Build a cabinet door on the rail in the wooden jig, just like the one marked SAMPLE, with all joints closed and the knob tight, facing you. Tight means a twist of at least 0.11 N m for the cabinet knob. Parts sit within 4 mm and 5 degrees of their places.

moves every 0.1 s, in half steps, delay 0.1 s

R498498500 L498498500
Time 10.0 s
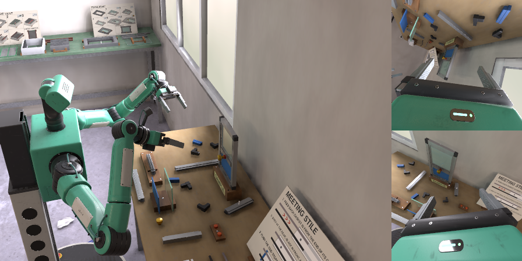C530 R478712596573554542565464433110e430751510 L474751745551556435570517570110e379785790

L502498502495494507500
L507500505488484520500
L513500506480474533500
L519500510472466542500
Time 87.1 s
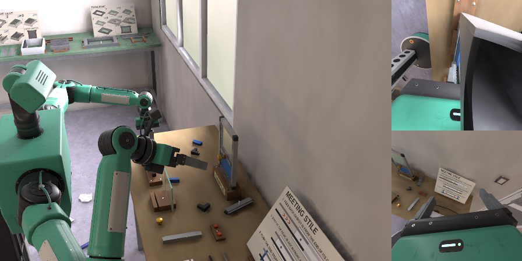C530 R498655480575554539562464431110e447693396 L441773695506598482596500527004e346704698

L498530500
L498516500502500498500
L498508500501500496500
L498502500501500494500
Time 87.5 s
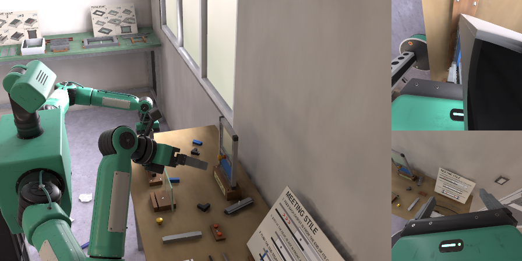C530 R498655480575554539562464431110e447693396 L441779695506598483597499526004e347706698

L498500498
L498498498500500500500
L498498498499500504500
L498498500499500506500
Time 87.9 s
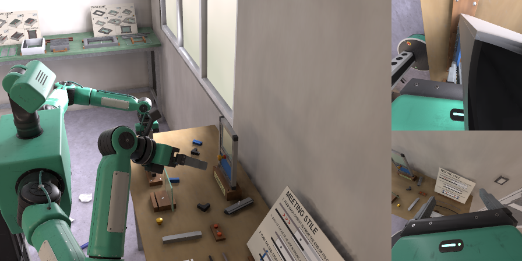C530 R498655480575554539562464431110e447693396 L441779695507598483596498526004e346705698

hold
L498500500500500500500
L498500498501500496500
L498500498
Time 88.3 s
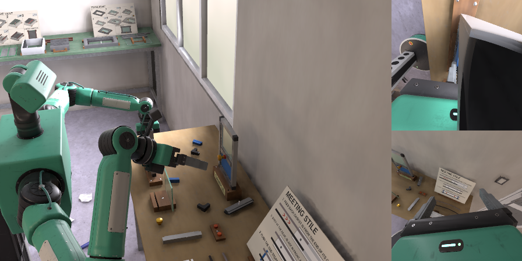C530 R498655480575554539562464431110e447693396 L441780696505598483596500526004e347706698

L498502498
L498506500
L498510500498500500500
L500514500
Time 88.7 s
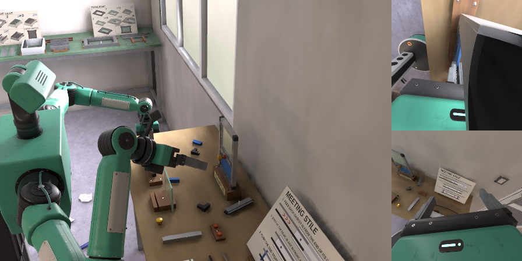C530 R498655480575554539562464431110e447693396 L441780695506598484596498526004e346706698

hold
hold
hold
L496502499
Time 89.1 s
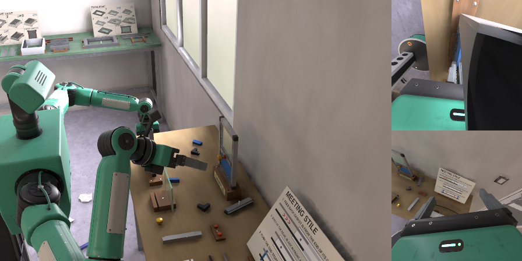C530 R498655479575554539562464431110e447693396 L441780695506598483596499526004e347707698

L494494499498500500500
hold
L496496499500500498500
L498498498503500494500
